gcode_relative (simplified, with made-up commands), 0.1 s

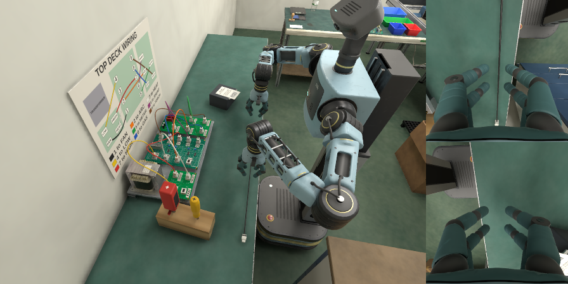R 326 -96 69, 2 2 -100, 100 -2 2, 26, tips 19 -21 131, 19 21 131, -19 21 131, -19 -21 131. L 327 271 69, 2 -2 -100, -100 -1 -2, 25, tips 19 21 132, 19 -21 131, -19 -21 131, -19 21 131. Base. Camera 371 840 822, 13 -67 -73, -98 -18 0

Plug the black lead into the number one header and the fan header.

T1 G91 G1 X0.0 Y0.0 Z0.0 A0.0 B0.0 C0.0 S26.2
T2 G91 G1 X0.0 Y0.0 Z0.0 A0.0 B0.0 C0.0 S25.9
